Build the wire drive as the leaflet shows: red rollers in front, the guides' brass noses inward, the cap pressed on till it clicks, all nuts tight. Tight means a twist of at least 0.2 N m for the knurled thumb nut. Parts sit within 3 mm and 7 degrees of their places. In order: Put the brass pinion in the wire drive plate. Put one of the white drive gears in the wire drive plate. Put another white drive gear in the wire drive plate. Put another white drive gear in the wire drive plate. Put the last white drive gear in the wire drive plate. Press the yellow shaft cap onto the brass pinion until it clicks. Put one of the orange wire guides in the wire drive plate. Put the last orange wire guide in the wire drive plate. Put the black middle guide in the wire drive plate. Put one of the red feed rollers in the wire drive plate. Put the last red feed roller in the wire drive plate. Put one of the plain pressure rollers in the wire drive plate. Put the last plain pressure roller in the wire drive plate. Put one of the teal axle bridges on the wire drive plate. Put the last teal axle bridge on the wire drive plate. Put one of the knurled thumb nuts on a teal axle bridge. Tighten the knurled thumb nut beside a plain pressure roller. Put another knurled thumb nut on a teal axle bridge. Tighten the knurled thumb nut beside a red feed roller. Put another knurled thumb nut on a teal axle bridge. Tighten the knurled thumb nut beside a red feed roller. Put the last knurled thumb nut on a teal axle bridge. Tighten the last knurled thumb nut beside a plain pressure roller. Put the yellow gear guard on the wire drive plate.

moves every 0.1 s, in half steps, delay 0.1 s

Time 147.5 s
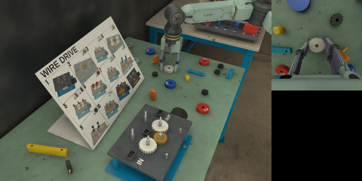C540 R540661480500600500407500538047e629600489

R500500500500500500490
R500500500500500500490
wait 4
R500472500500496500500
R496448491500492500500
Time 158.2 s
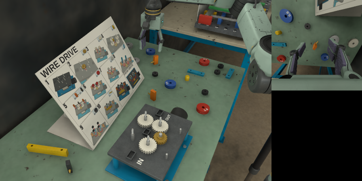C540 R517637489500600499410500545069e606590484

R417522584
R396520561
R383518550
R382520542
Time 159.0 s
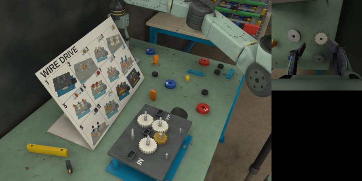C540 R480649511501600499412501548069e564597476

R490530500
R496510499
hold
R498500498
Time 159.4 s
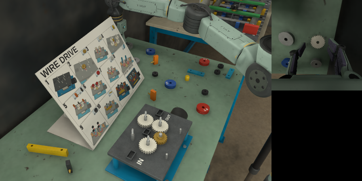C540 R478655511500600500412500548069e561601475

R498502498
R496514501
R495528503
R495532503
R498526500
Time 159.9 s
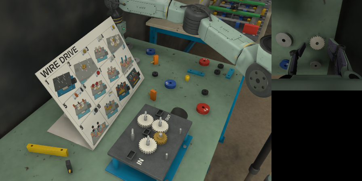C540 R477658512500600500412500548069e560603475

R500514500
hold
hold
R500500500500500500460
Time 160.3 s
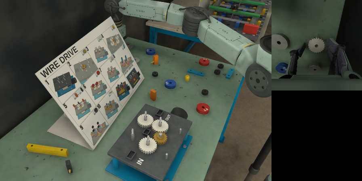C540 R477661512500600500412500548069e560604475

R500500498500500500460
R500500498500500500460
R500500500500500500460
R500500502500500500460
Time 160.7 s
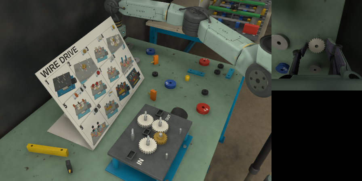C540 R477661511500600500412500548050e560604475

R500500500500500500460
R500500500500500500490
R500500500500500500490
R500500500500500500490
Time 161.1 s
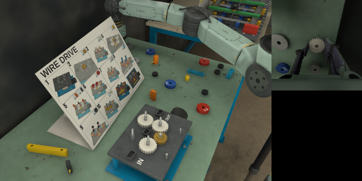C540 R477661512500600500412500548047e560604475

hold
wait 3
R500474500500506500500
R500444500500512500500
R504412497500524500500
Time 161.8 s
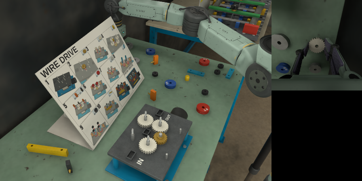C540 R477660512500600500413500549046e560603475

R513398491500536500500
R536400475500544500500
R565416457500546500500
R587436444498544500500
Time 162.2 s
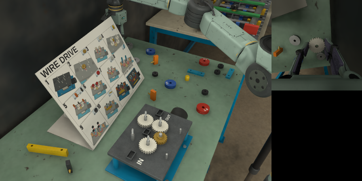C540 R482638508500600501430499571046e569590477

R594452439496540499500
R595462432496540499500
R593466424498544498500
R581470415498546498500
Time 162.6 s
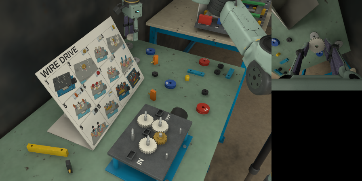C540 R502627494499600501455498589046e593583481

R568472401496544499500
R550478390496526499500
R532482382498510498500
R511490382
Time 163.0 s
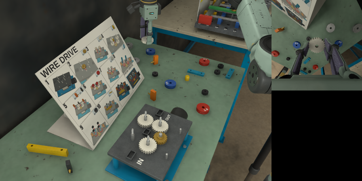C540 R515622472499600501479499598046e604576479

R496496378e469498498
R486498376e448512504
R479500376e436502496
R477500374e429494490
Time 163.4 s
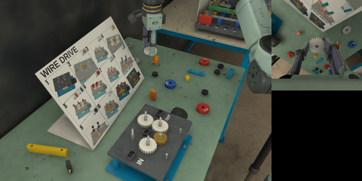C540 R514620447500600501479499598046e595575478

R475500376e418506488
R476500380e416500480
R476502380e411502475
R477500376e402506468
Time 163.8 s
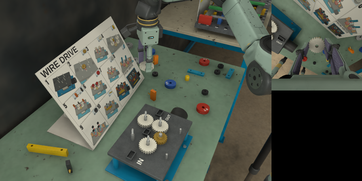C540 R509621424500600501479499598046e582575475

R478500380e408496457
R477500382e402506450
R476500378498500500500e401510442
R476500378e411496432
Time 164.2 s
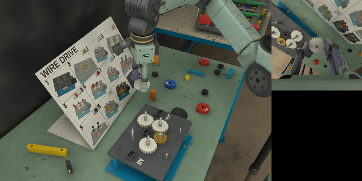C540 R505620398500600501479499598046e561575466

R478500378e411500424
R479500384e415514423
R480508398e431512428
R486522429
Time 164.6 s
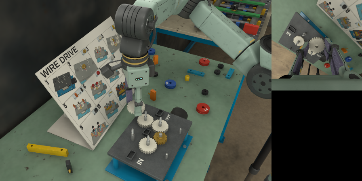C540 R500621372500600501479499598046e542576450

R494530460
R497524486
hold
hold
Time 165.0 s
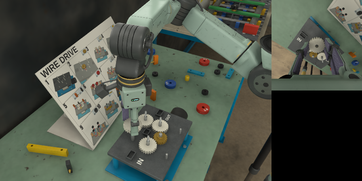C540 R498625362500600500479500598046e535577443

hold
R498508500
R498514500
R500522500
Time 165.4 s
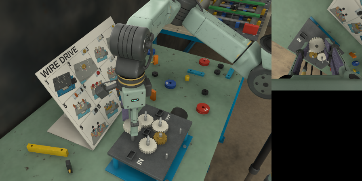C540 R498627362500600500479500598046e535578443

R500526500
R500528502
R500526502
R500522500
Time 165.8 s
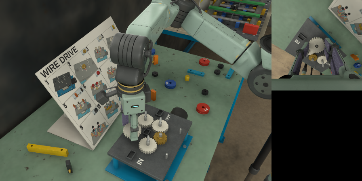C540 R498632362500600500479500598046e534580444

R500518500
R500520500
R500524500
R500524500
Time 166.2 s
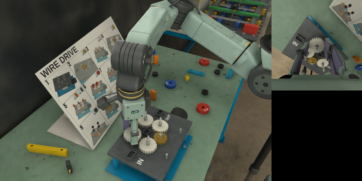C540 R498637362500600500479500598046e534582445

R500518500
R500510500
hold
hold
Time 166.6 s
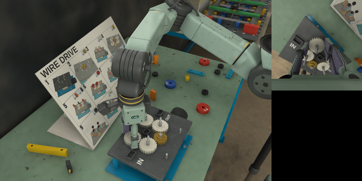C540 R498640362500600500479500598046e534583445

R500500500500500500510
R500500500500500500507
hold
hold
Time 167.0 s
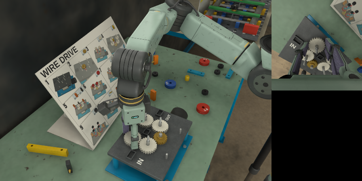C540 R498640362500600500479500598054e534583445

hold
hold
R500476500
R500448500500500500485
R500418502
